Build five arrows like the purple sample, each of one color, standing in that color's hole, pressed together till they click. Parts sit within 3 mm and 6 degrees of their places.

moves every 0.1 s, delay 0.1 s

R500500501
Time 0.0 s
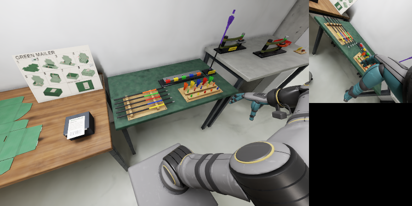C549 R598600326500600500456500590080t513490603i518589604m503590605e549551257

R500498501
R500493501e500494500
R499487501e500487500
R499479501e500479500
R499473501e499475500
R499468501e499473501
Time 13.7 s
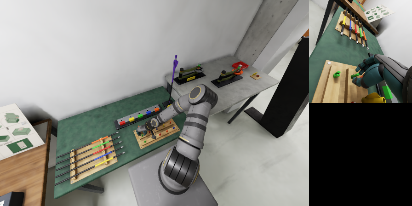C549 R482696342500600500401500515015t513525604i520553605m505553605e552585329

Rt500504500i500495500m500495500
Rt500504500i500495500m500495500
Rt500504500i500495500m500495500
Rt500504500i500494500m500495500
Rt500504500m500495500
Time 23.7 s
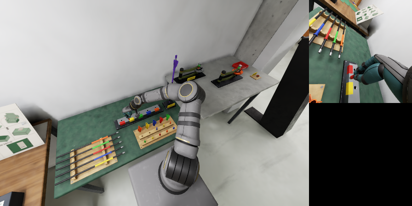C549 R458673364500600499401500515000t513533604i520542606m506546605e539583332

R459531518
R477530510
R491520504
hold
hold
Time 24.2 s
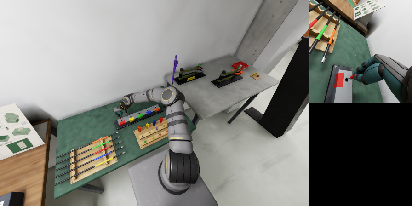C549 R440682372500600500401500515000t513533604i520542606m506546605e525595337

R501501501
R501500501500499500500
hold
hold
R500500500500500500500
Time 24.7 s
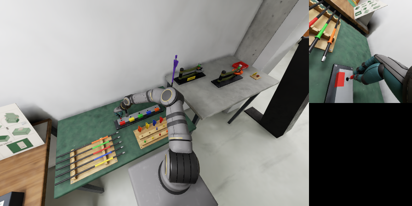C549 R440683372500600500401500515000t513533604i520542606m506546605e524596338

hold
R500504499
R501508500
R501512500
R500515500
R500516500
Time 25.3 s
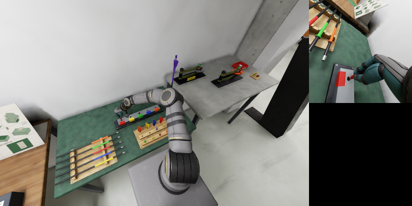C549 R440685372500600500401500514000t513533604i520542606m506546605e524598338

R501518499
R501517499
R501514499
R501509499
R501504500
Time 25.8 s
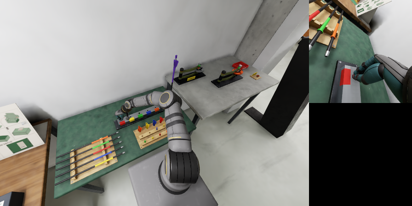C549 R440692372500600500401500515000t513533604i520542606m505546605e523602339

hold
hold
hold
Rt500502499i499500499
Rt500497500i500505500m500503500
Rt500492500i501512501m500507500
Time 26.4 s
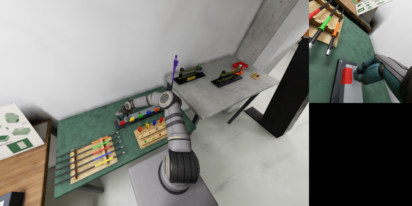C549 R440693372500600500401500515000t513533604i520542605m505546605e523603339

Rt500491500i501512500m500508500
Ri500508500
hold
hold
hold
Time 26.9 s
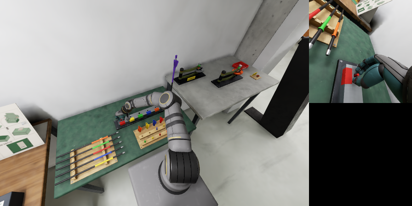C549 R440693372500600500401500515017t513525604i520554605m505555605e523603339

R500496500
R500491500
R506481499
R517469496
R532467493
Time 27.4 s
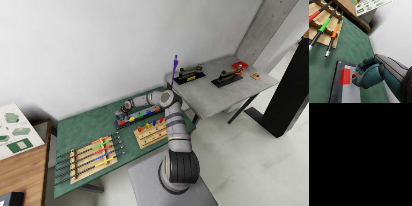C549 R441690372500600500401500515018t513524604i520554605m505555605e523601338

R547475489
R558487486
R563494485
R564496485
R564497485
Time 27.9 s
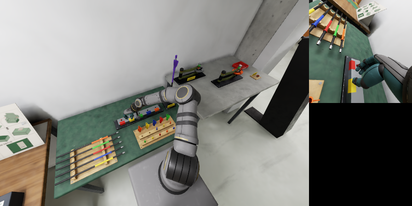C549 R458682368500600500401500515018t513524604i520554605m505555605e540590335

R564497484
R564497484
R564497484
R564497485
R564499485
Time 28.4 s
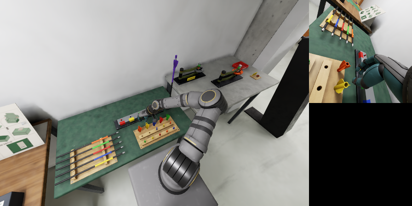C549 R487681361500600500401500515018t513524604i520554605m505555605e562587325

R562503485e545510458
R552516487
R536535492
R519544496
R507540499
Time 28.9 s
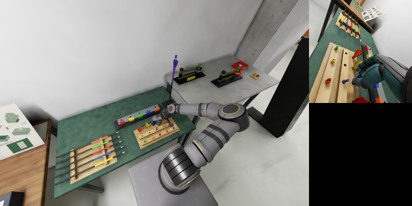C549 R508687356499600500401499515018t513524604i520554605m505555605e578592311

R502526499
hold
hold
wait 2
Rt500502500i500497500m500497500
Rt500504500i500495500m500495500
